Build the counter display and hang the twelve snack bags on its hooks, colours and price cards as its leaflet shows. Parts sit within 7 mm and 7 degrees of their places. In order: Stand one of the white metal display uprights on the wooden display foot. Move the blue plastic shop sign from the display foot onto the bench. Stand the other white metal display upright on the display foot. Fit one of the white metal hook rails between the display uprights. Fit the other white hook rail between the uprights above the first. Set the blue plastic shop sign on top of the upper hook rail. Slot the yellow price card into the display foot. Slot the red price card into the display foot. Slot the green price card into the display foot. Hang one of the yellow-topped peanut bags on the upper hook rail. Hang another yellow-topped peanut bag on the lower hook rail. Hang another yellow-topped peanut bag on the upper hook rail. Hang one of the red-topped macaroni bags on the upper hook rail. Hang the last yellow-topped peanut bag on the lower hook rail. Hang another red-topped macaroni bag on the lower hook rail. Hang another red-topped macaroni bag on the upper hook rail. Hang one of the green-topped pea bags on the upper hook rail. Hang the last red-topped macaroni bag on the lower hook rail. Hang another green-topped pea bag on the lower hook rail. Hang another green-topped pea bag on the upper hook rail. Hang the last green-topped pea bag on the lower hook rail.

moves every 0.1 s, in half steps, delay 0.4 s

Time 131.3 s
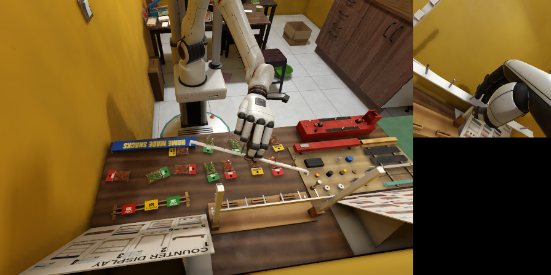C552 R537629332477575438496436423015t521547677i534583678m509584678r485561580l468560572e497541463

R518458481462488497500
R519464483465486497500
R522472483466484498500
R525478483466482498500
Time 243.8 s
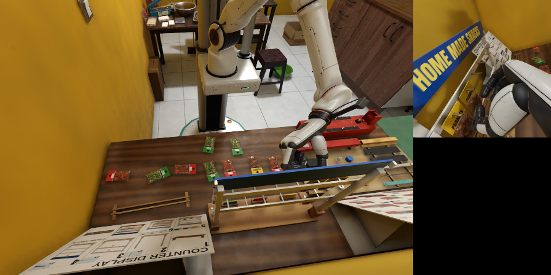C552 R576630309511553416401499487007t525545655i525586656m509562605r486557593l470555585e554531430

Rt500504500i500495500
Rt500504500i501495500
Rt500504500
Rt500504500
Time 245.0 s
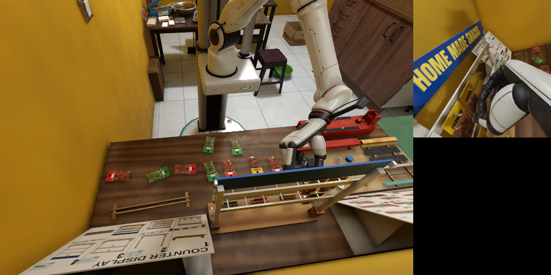C552 R576630309511553416401499487000t524557655i527575657m509562605r486557594l470555585e554531430

Rt498474507i496527506m499500503r500500503l500500503
Rt499479505i497521504m500500503r500500503
Rt499489502i498512501m500500502
hold
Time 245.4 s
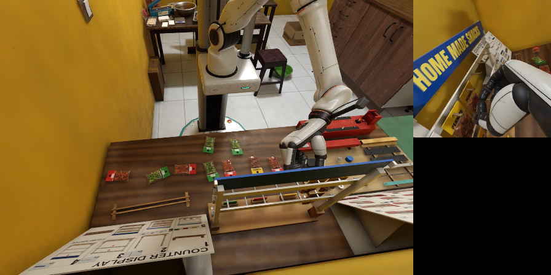C552 R576630309511553416401499487000t523552656i526578658m509561602r486557590l470556582e554531430

hold
R497498503
hold
R497496506
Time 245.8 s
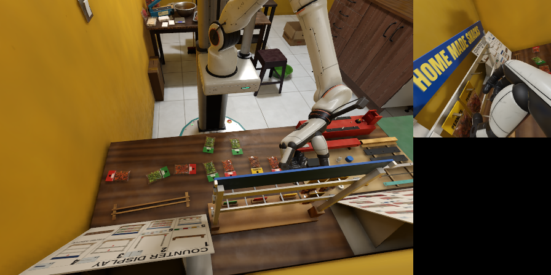C552 R576630309511553416401499487033t522529662i522603663m509562605r486557594l470556585e554531430

R497492511
R496486517
R496482525
R494482535
R495486548504500502500
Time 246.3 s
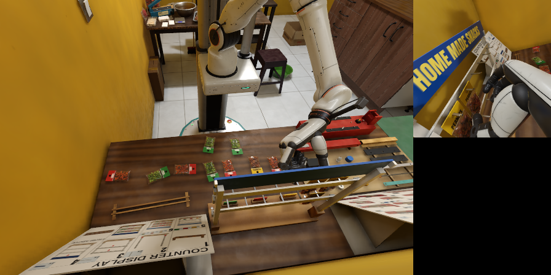C552 R576630309511553416401499487035t521528662i522605663m509562606r486557594l470556585e554531430

R496506558513500502500
R500548559522500504500
R504584558531500504500
R506598560534500504500
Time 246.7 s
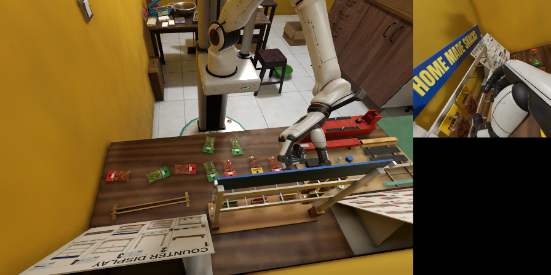C552 R575627314511553416401499487035t521528662i522605663m509562606r486557594l470556585e552528434

R507598564537500505500
R507594567537498505500
R507588567535498503500
R507588570537498502500
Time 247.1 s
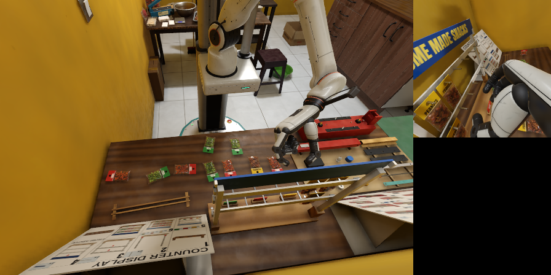C552 R576636327509565425401499487035t521528662i522605663m509562606r486557594l470556585e553526437

R508584568534498502500
R504572555527498500500
R502552538518498499500
R499526520
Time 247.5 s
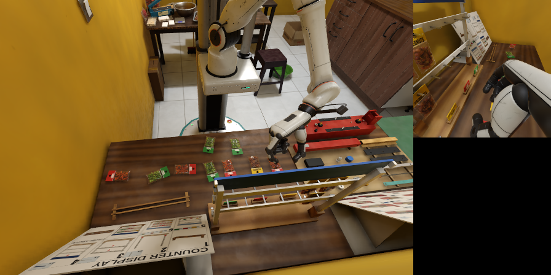C552 R577656340507581442401498486035t521528662i522605663m509562606r486557594l470556585e558530435

hold
hold
R499498501
R499504501
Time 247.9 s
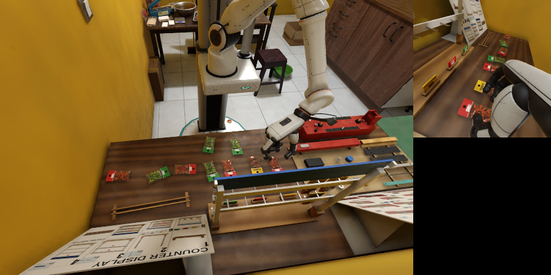C552 R578675355506592461401500484035t521528662i522605663m509562606r486557594l470556585e563535432

R499520501501500499500
R499534501501498499500
R499538501
R499532501
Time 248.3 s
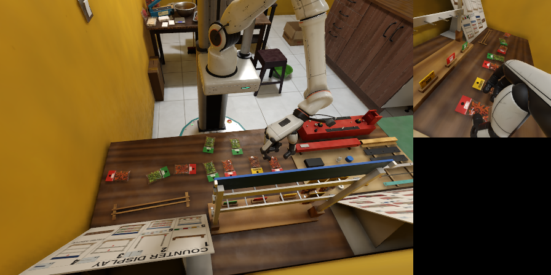C552 R578676356506592462401500484035t521528662i522605663m509562606r486557594l470556585e563535432

R499524501
R499514501
hold
R499500501
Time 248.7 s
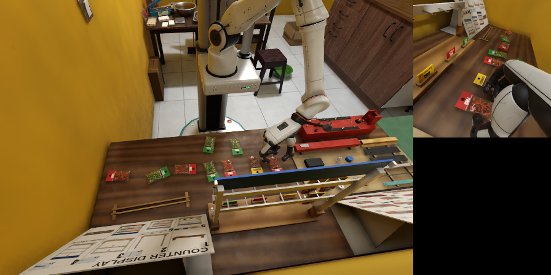C552 R579683356507593463401501483035t521528662i522605663m509562606r486557594l470556585e565539429

hold
Rt499500500
Rt501504493i501496493
R497506500t502505493i502495493
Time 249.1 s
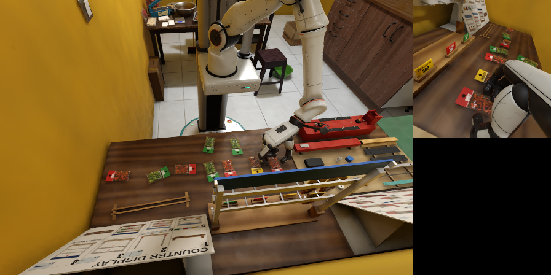C552 R579687356507593463401501483034t521528662i522605663m509562606r486557594l470556585e567541428

R499508499i501495495
R499506499t501502498i501496499
R499504499i500495500
Rt500502500i500495500
Rt499499503i500499500
Rt500502502i501498499m500500497r500500497l500500498
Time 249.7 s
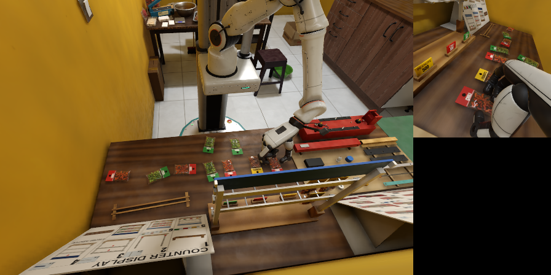C552 R579688356507593463401501483027t523533655i523600656m509562606r486557594l470556585e567542427

Rt500505500i501496498m500499495r500500496l501500496
R499494501r500500496
R499486501t501507496i501493498m500500495r500500496l501501496
R497476500m500500495r500500496l501501496
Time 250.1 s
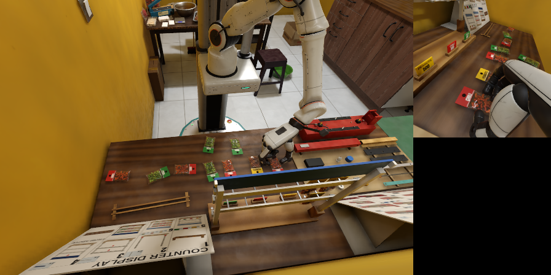C552 R579688355507593463401501483025t523533655i524597657m509562606r486557594l470556585e567543427

R496464498497502500500m500500496r500500496
R492442491489504499500t501506498m501500496r500501496l500501497
R483424481477506499500m501500496r499501496l500501497
R470418467460510501500i500494499m500500496r499501496l500501497
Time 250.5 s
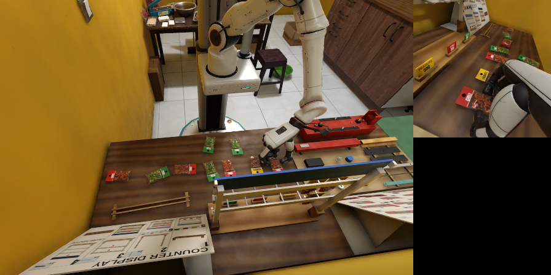C552 R579688355507593463401501483024t523534656i524597656m509561601r486557590l470556581e567542427

R461422457449512503500m500501496l500501497
R460426456445510502500i501494498r500502498l500501498
R460424456442506501500m500502498r500502498l500501498
R462422456441504500500l500501499
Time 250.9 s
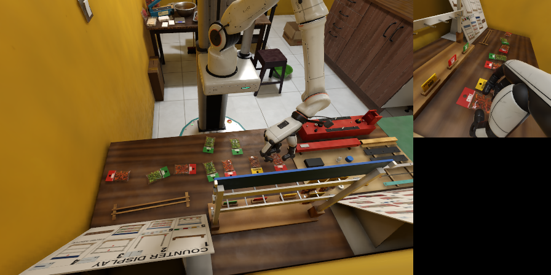C552 R577675352507589455401500486023t524534654i524596656m509561594r486558584l470557576e563536431

R465422456441500497500r499502499
R470424455442496496500
R472426455442492493500
R474430451444488489500
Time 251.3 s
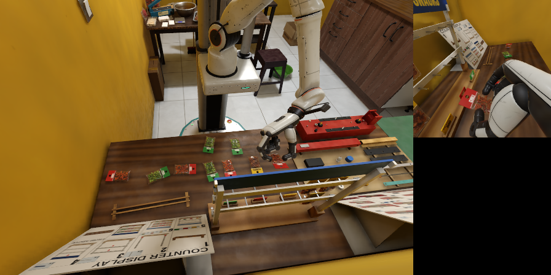C552 R569657341503565424400496493023t524535654i524596657m509563590r486559580l469559573e561533433

R477442445448486488500
R482462438461488490500
R487484444475492493500
R492494470
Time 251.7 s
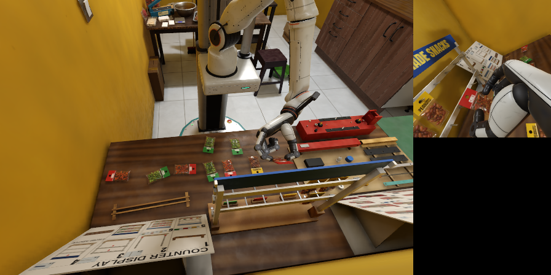C552 R563638329507528404400498491024t524534654i524595657m509563589r485561580l469560572e559534430

hold
Rm500501499r500501499
Rt500504499i500496498
R499498499503502500500t500503500i500497499m500500502r500500501l501499502
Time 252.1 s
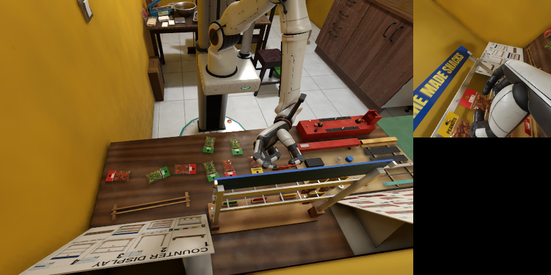C552 R560628318517501401401502483024t524534654i524595657m509563589r485561580l469560572e556540421

R500492497510506502500m500499504r500499503l501499503
R503486497515510505500t500503499m500499504r500498503l501499503
R504484499518512505500m500499503r500499502l501499502
R504486496517510504500r500499501
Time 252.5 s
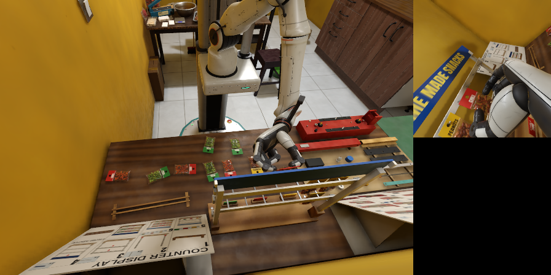C552 R560628316517498402402502483024t524534654i524595657m509564589r486561579l469560572e556540420

R502492490510506502500r500500501
R499498487m500500501
R498502486
R499502482
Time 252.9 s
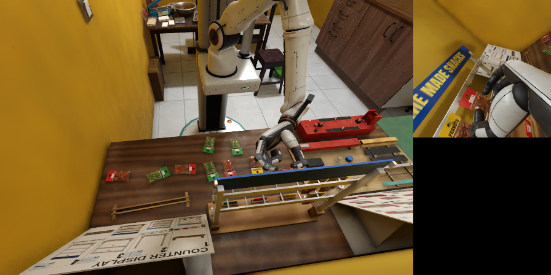C552 R560627315511508401401500489024t524534655i524596657m509563593r486559583l469558575e556537424

R503498470
R503496468
R499498482
Rt500504499i501496499m500500499r500500499
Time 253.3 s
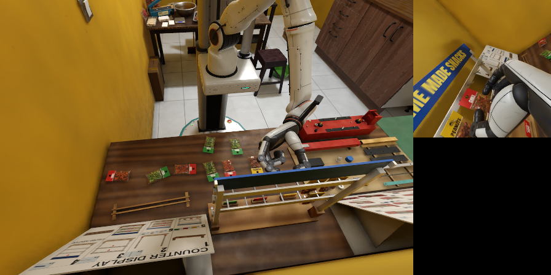C552 R561627312508513401400500492024t524534655i524596657m509563594r486559584l469558576e555537424

R499498501m500500498r500501498l500501499
R499498501t500503499i501497499r500500499l500500499
Ri500497499m500500501l501500500
Rr500500501l501499501
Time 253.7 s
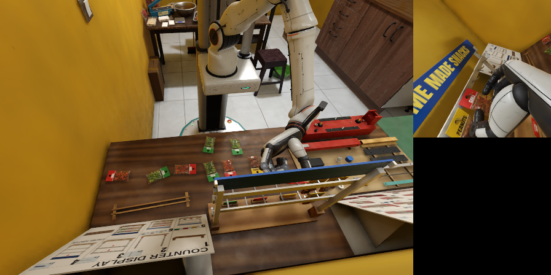C552 R562627306508513401400499492024t524534655i524596657m509563595r486559584l469558576e556539421

hold
hold
Rr500500501
Rt500501500i500499500r500499500
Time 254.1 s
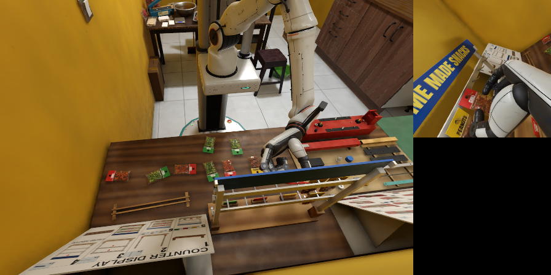C552 R562627306508513401400500492024t524534655i524596657m509563593r486559583l469558575e556539421

Rt500499500i500501500r500500499
Rr500500499
Rt500498500i500502500
R497500503t499495503i499506501m500499503r500499503l500499502
Rt497495507i498509507m500499507
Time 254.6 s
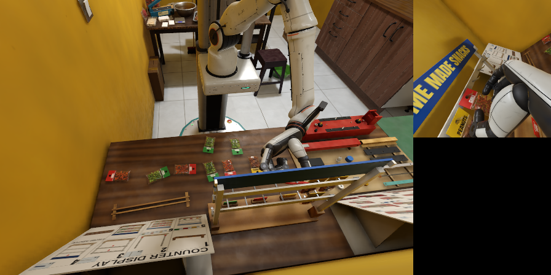C552 R562627306508513401400500492024t524534655i524596657m509563595r486559584l470557576e556539421

Rt496497505m500499508l500499502
Rt497499503i499503504m500500506r500500503l500500502
Rm500500504l501500502
Rt500500501r499500503l501500502
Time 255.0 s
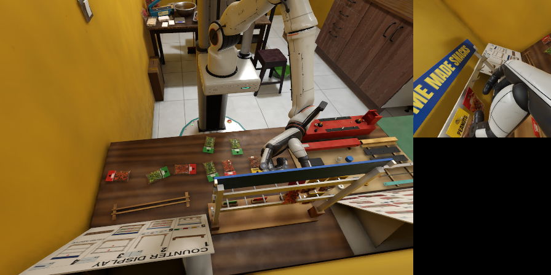C552 R562627306508513401400500492026t524533655i524597657m509563595r486559584l470557576e556539421

Rt501499501r499500503l500500502
R498498504t502499501r500500503l500500502
R497496508r500500503l500500502
R497494514t501500500l501500502
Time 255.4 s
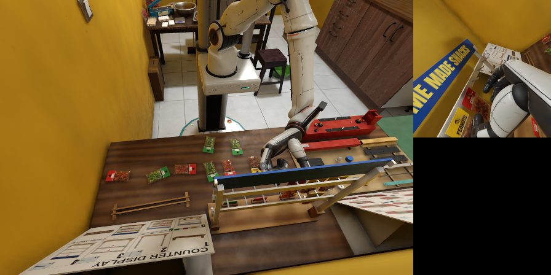C552 R562627306508513401400500492034t520529661i522605664m509562604r486558588l469556579e556539421

R496494525r500499502l501500502
R495494537l501500502
R494500546506502500500
R492510553514504503500
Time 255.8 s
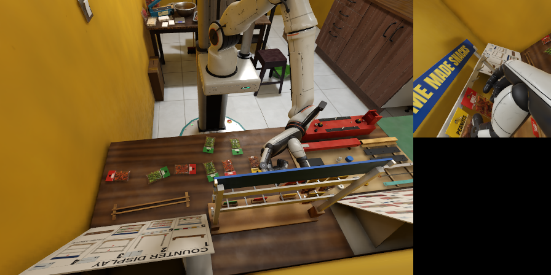C552 R562627306508513401400499492035t521528662i522605664m509561605r486558592l469556582e556539421

R489534553528508507500
R487560545542512510500
R484576542552512510500
R484580545556510508500
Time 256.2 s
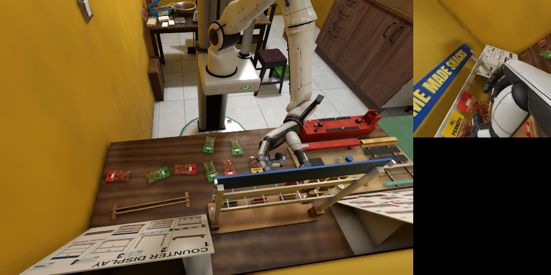C552 R561626314508515401400500492034t522528662i522605664m509561605r486557594l470556584e555536425

R486578553556506505500
R492576559559504503500
R496572564559502500500
R497570565560498497500
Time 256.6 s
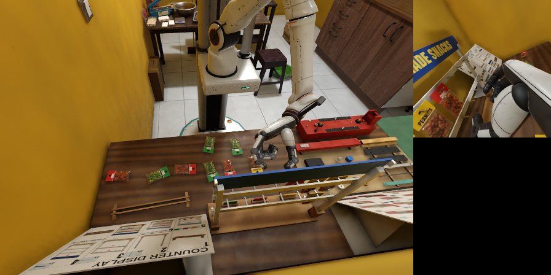C552 R558640324499543409400494498034t522528662i522605664m509561605r486557594l470556585e556533429

R500564565560494494500
R503558562559492490500
R500546551550492490500
R497536538540490491500
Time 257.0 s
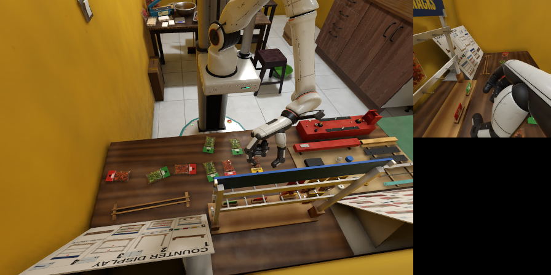C552 R556659338494576435400490498034t522528662i522605664m509561605r486557594l470556585e555532430

R497522524527492494500
hold
hold
hold
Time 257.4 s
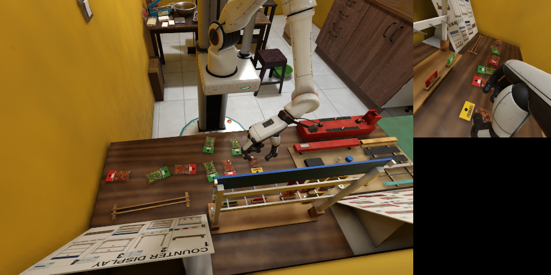C552 R556673353500596470401497490034t522528662i522605664m509561605r486557594l470556585e552531429

hold
hold
hold
R496518501
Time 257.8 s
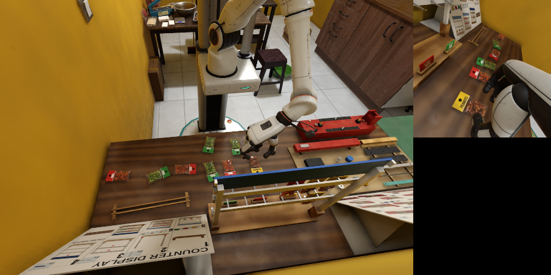C552 R556676357503598482401500487034t522528662i522605664m509561605r486557594l470556585e551531428

R496536501
R499542501500502500500
R499534501
R499524501
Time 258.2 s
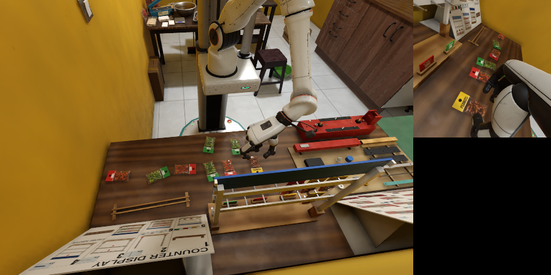C552 R556676356503598482401500487034t522528662i522605664m509561605r486557594l470556585e551531428

R499516501
hold
hold
R497500503
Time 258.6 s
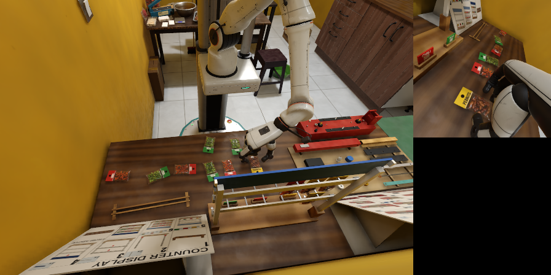C552 R556685356502598482401500487034t522528662i522605664m509561605r486557594l470556585e554536423

Rt500499500
R497502503t501502496i501497495
R499506501t501505493i501495493
R499508499i501495494
R499506499t501503497i501496498
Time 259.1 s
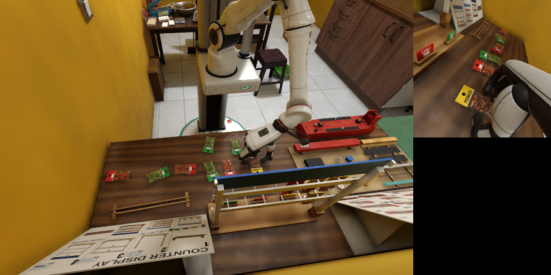C552 R556687356503598482401500487034t522528662i522605664m509561605r486557594l470556585e555537422

R497504500t501502499i501496499
R499502501i501495500
Rt499499502i500499499
Rt499501502i500498499m500500498r500500498l500500498
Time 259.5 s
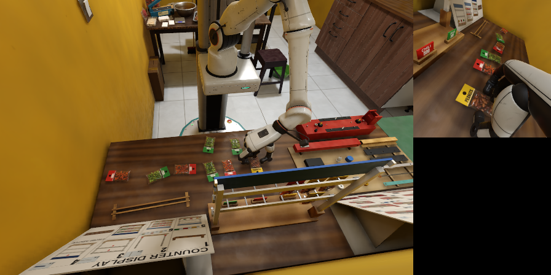C552 R556688356502598482401500488027t523533655i523600657m509561605r486557594l470556585e555538422

Rt500504501i501496498m500499495r500500496l500500496
R499496501t500505500r500500496l501500496
R499488501t501507497i501493499m500500495r500500496l501501496
R497478500m500500495r500500496l501501496
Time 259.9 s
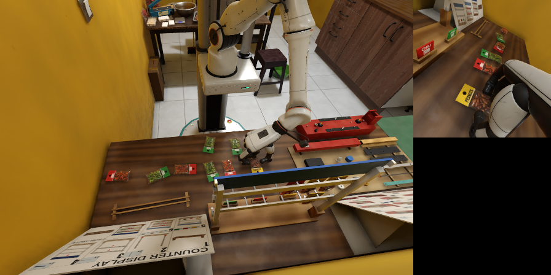C552 R556689356502598482401500487026t523533655i524598656m509561605r486557594l470556584e555539421

R497468500r500501496
R505454493490502501500m500500496r500501496l500501497
R512446484477504502500m500500496r500501496l500501497
R517452474463506507500m500500496r500501496l500501497
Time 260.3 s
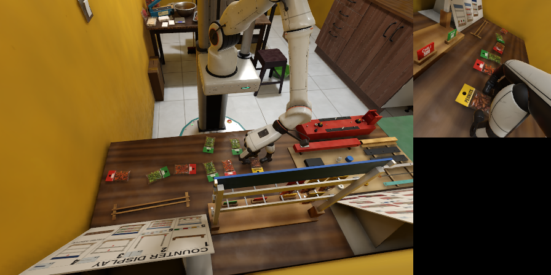C552 R556687356502598482401500487024t523534656i524597656m509561599r486557588l470557579e555538422

R520464466450508508500m500501497r499501497l500501497
R522472461444504507500
R522474461443502506500m500502498r499502498
R523472460442498501500
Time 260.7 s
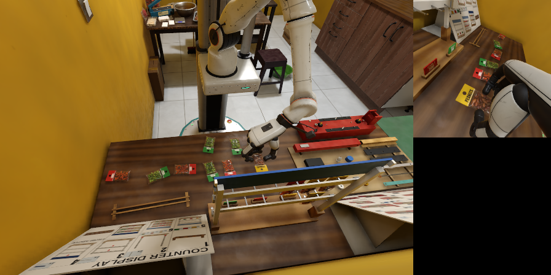C552 R558677353501596471401498490023t524534655i524597657m509561593r486558583l470558575e554534426

R525470459441494497500
R526470457442492493500
R526472455444488489500
R526476449446484485500
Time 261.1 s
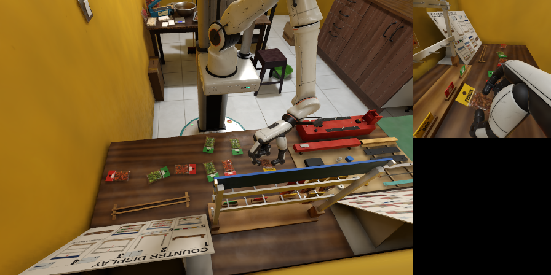C552 R563670342496576436401491495024t524534655i524597657m509563590r486560580l469559573e561537427

R525480445450482483500t500506498i501493498m500501499r500501499
R518490440462486485500
R508500441476490489500
R502502463486494494500
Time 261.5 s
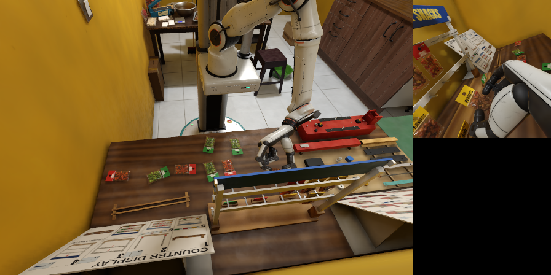C552 R569662331506544410401495491023t524535655i524596657m509563590r485560580l469559573e568545424

R498500489
R499498501500500500500
R497498503
R497498503501502501500
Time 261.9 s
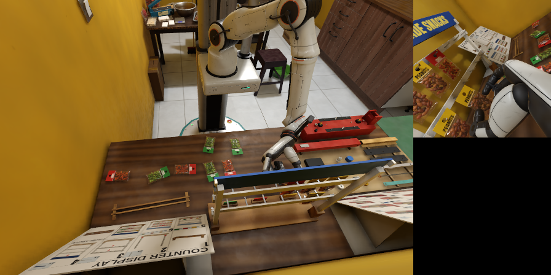C552 R574659317517519403402502483024t524535655i524596657m509564589r486561580l469559572e569555417

R500494506510510505500
R502492509517520506500
R504490510519526509500
R502490509519524509500
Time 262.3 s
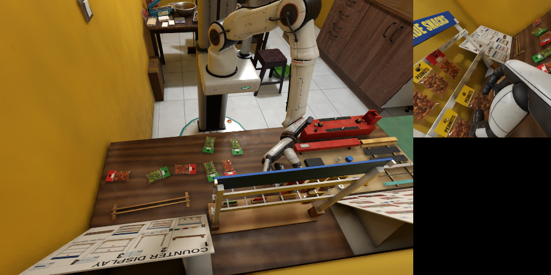C552 R574659317518518403402502482024t524535655i524596657m509564589r486561580l469559572e569556416

R501492504513514505500
hold
hold
hold
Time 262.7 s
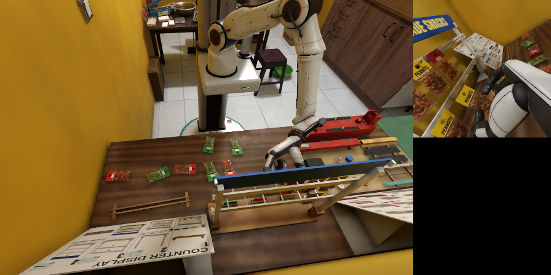C552 R574658319502531405400497497024t524535655i524596657m509564589r486561580l469559572e571555418

R499500493499502499500
R496500484497502500500
R498500483
R499500487
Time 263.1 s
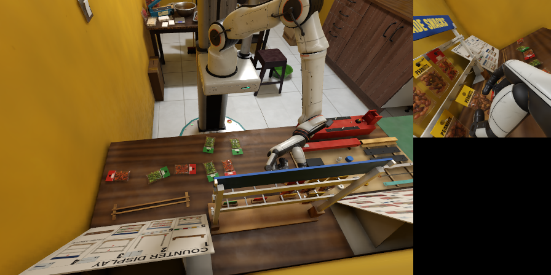C552 R574658319498534406400496501024t524535655i524596657m509564589r486561580l469559572e571554419

R501502486
R501502483
R501500472
R502498466
